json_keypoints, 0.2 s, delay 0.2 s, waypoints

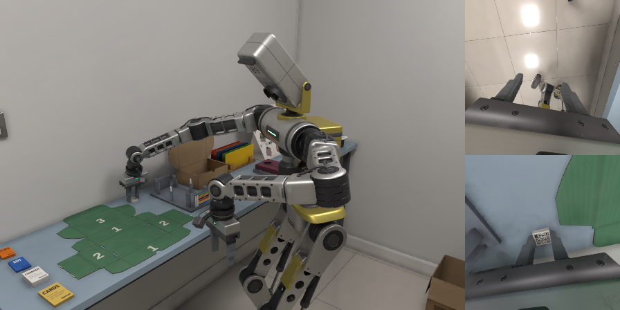R 596 -374 18, 10 -17 -98, 86 51 0, 31. L 379 300 112, 0 0 -100, 26 -97 0, 76. Base. Camera 627 1211 727, -28 -91 -32, -96 29 0
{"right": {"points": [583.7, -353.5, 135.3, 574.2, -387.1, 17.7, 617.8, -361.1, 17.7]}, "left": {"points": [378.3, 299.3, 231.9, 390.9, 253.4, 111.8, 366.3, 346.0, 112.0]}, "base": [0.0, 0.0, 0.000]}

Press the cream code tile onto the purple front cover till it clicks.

{"right": {"points": [581.8, -351.8, 174.5, 576.2, -381.6, 56.7, 611.3, -360.9, 56.8]}, "left": {"points": [378.5, 299.2, 231.9, 390.9, 253.4, 111.7, 366.3, 346.0, 112.1]}, "base": [0.0, 0.1, 0.000]}
